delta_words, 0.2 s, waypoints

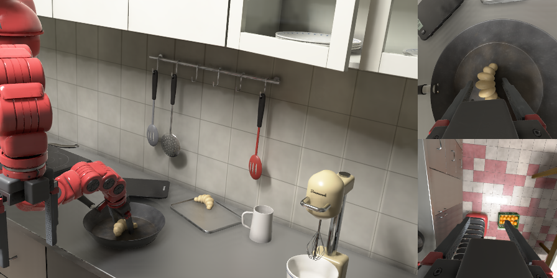R -268 448 702, 0 100 0, -58 0 -81, 80. L -236 833 1488, 9 89 45, 80 21 -57, 67. Camera 862, 2 32 95, 100 -7 0

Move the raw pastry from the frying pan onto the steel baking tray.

R right 0 tipaway 0 L right 0 tipaway 0 close 3
